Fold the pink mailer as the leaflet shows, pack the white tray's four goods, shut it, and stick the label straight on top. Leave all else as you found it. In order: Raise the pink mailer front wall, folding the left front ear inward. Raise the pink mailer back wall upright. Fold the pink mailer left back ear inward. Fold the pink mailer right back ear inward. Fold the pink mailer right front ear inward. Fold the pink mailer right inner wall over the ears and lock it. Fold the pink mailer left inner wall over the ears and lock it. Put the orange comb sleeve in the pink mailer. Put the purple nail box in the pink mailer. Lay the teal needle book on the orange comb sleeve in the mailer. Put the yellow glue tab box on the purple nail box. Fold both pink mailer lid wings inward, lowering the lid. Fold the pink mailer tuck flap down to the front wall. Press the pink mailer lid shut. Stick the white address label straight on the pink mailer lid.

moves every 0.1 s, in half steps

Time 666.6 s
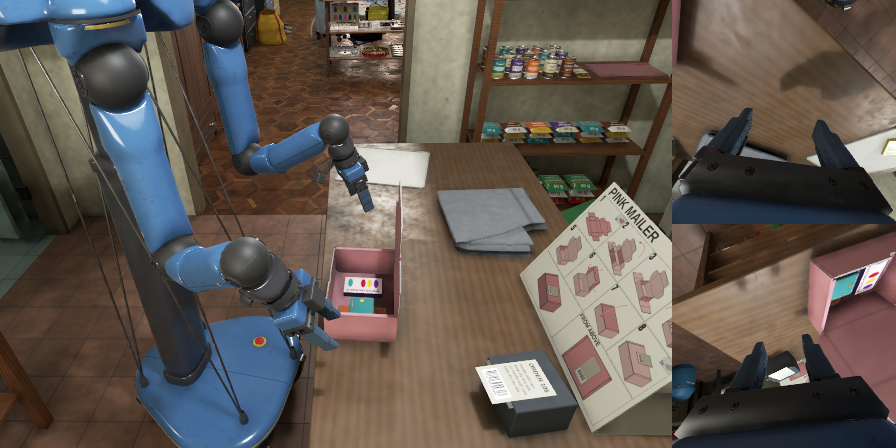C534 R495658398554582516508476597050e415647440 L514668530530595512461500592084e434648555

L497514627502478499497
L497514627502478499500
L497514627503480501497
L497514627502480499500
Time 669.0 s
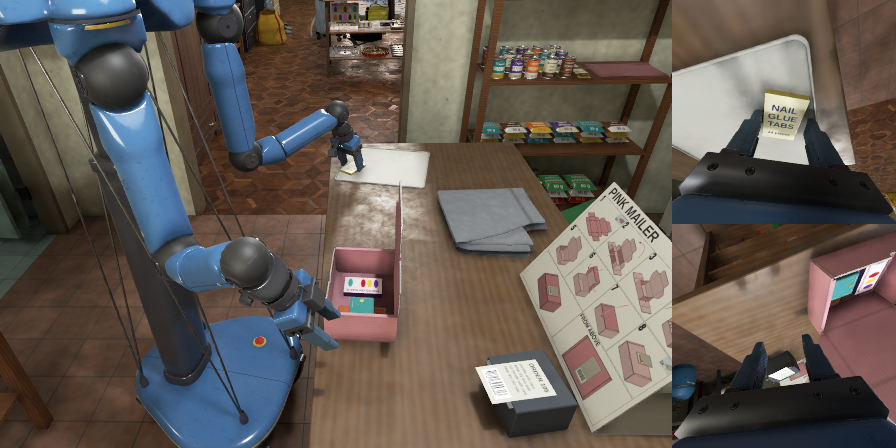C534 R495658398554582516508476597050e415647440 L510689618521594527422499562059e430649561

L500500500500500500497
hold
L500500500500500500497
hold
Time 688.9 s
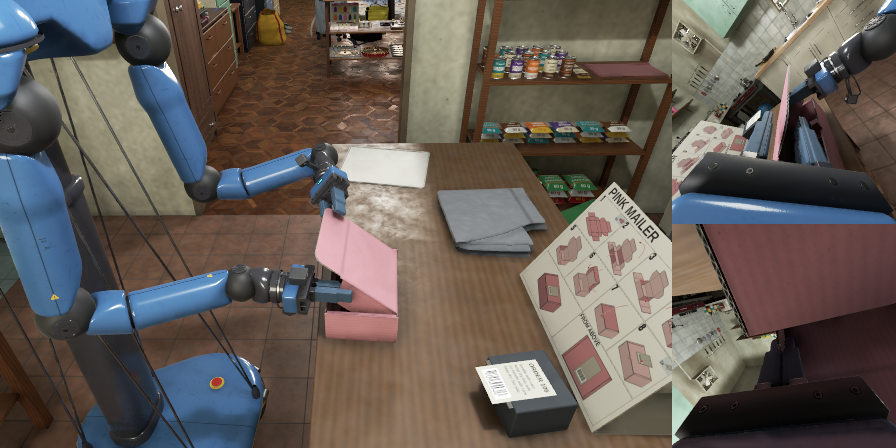C534 R505661427599500484516492598006e375648403 L496646469512517402440580506026e410647517

L502502490
hold
hold
hold
R502500499501500502524
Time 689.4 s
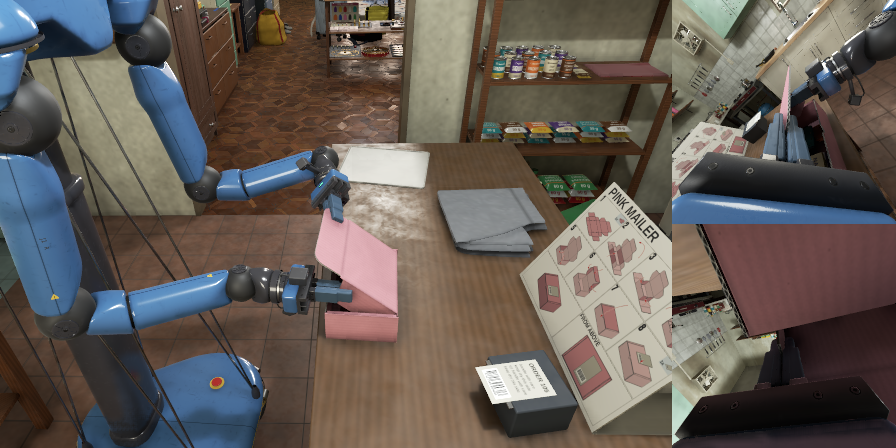C534 R505661427599500484516492598006e375648403 L496646468512517402440580506007e410647517

hold
hold
hold
hold
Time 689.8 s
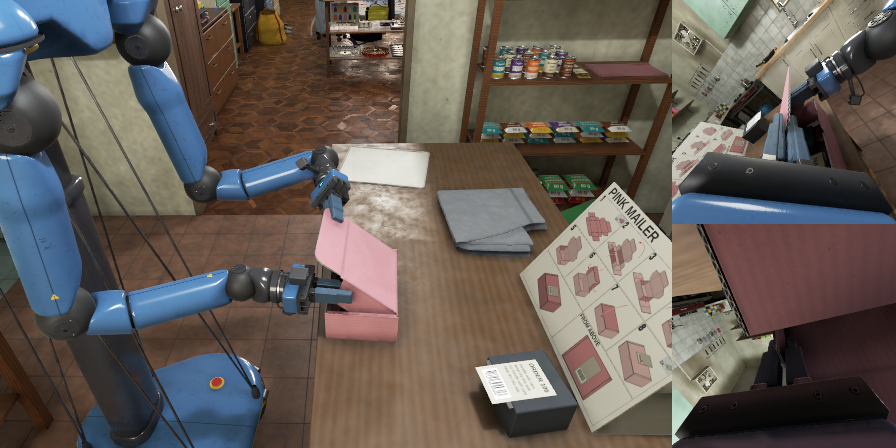C534 R505661427599500484516492598019e375648403 L496646468512517402440580506007e410647517

hold
R494500501
R464500503
R436498501
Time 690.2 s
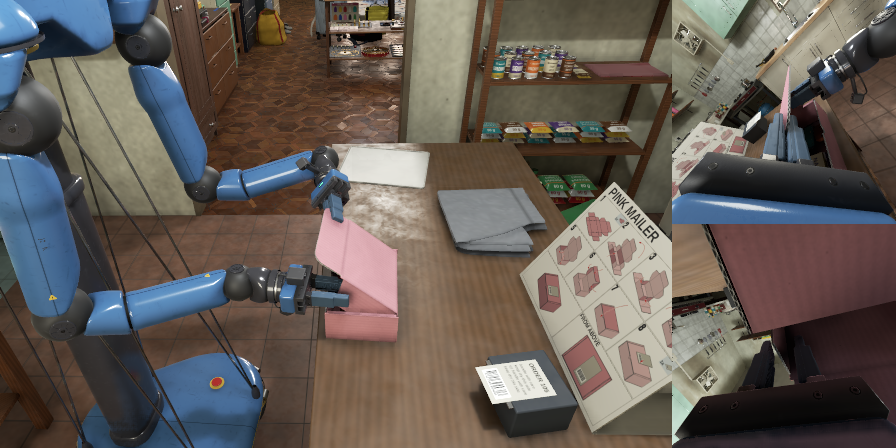C534 R502661427599500484516492598030e373648401 L496646468512517402440580506007e410647517

R435496479
R451494456500502500470
R476490443496512502500
R494484439489526505500
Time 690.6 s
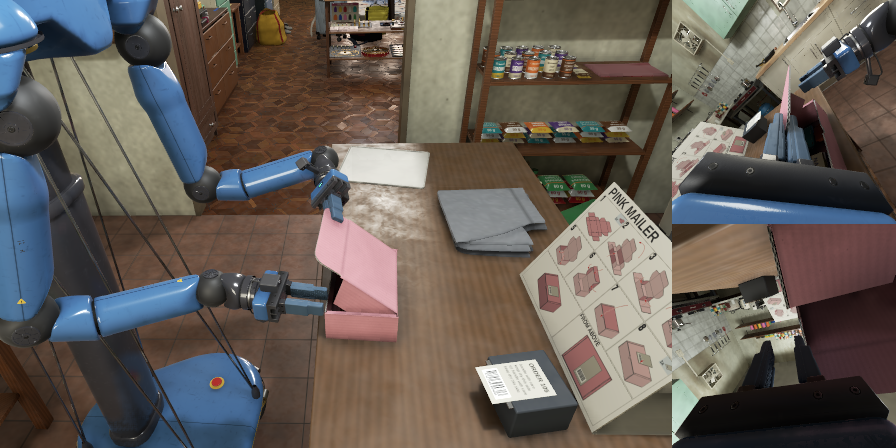C534 R491660419598501481519493598030e362645397 L496646468512517402440580506007e410647517

R506482440484540518500
R510482445483550534500
R510486454482546548500
R514488467488532560500
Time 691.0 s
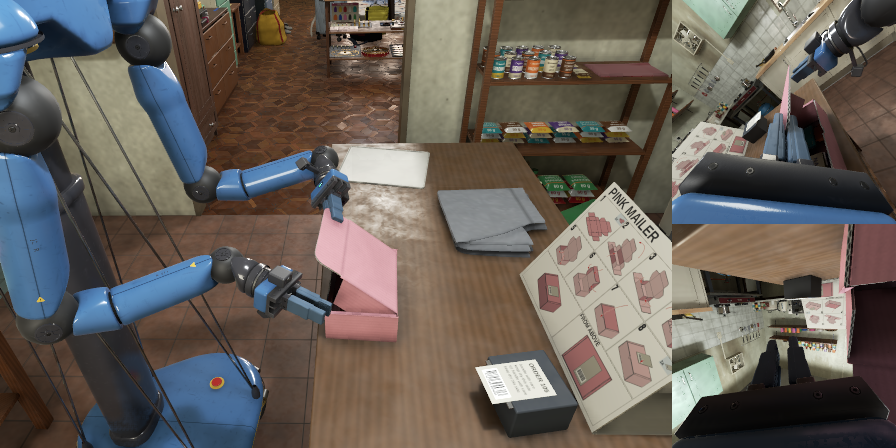C534 R493656407585517450548514586009e371647400 L496646468512517402440580506007e410647517

R515488475494520569500
R519488489499500575500
R524490504505478577500
R529490515508460575500
